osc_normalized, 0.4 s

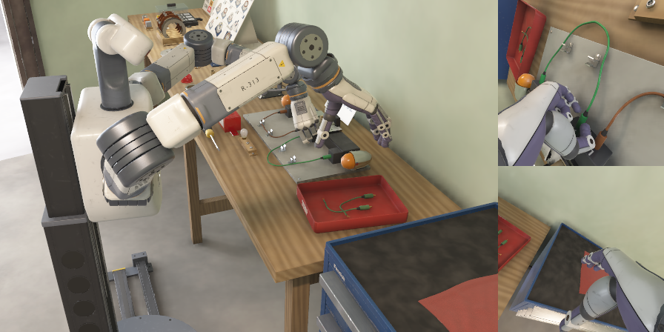R 503 -397 357, 0 0 -100, 100 0 0, 96, tips 15 -12 123, 21 106 124, 4 106 125, -13 107 122, -28 104 102. L 611 269 13, 36 25 -90, 11 94 31, 12, tips 20 -28 106, 17 -65 108, 6 -44 69, -10 -42 60, -22 -40 54. Base. Camera 167 -1274 839, 14 85 -50, 99 -17 -2

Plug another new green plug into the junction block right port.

[0.000, 0.000, 0.000, 0.000, 0.000, 0.000, -1.00, 0.000, 0.000, 0.000, 0.000, 0.000, 0.000, 0.000, 0.000, 0.000, 0.000, 0.000, 0.000, 0.000, 0.000, 0.000, -0.003, -0.003, 0.060, 0.000, -0.001, 0.009, 0.83, -0.010, -0.007, 0.003, 0.000, 0.000, 0.000, 0.000, 0.006, 0.017, 0.001, 0.002, 0.025, 0.002, 0.004, 0.019, 0.000, 0.000, 0.000]
